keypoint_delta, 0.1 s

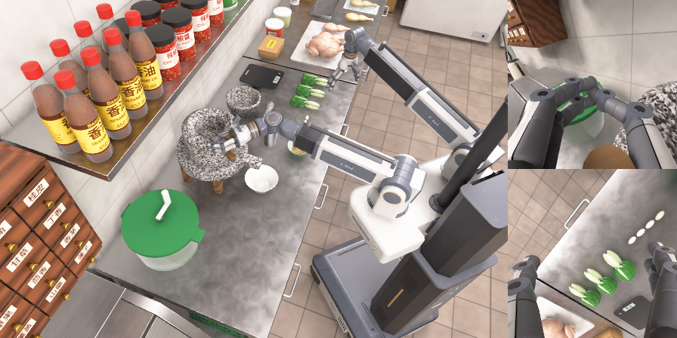R 422 1118 1389, 0 100 0, -92 0 -40, 126, tips 0 -75 146, 12 74 147, -12 74 147. L -148 1001 889, -92 13 -37, -33 23 91, 0, tips 0 2 143, 12 -3 143, -12 1 144. Camera 1349, 1 79 62, 100 -1 0

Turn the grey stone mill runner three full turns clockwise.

R499500499501500501501500501 L442502483t500503500i500494503m500495502
